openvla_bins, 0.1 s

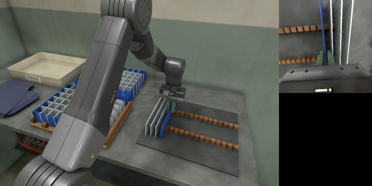R 147 78 896, 0 82 57, -92 -22 32, 12. Base. Camera 630, 0 -83 -56

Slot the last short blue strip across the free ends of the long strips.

128 128 128 128 128 128 1 128 128 128
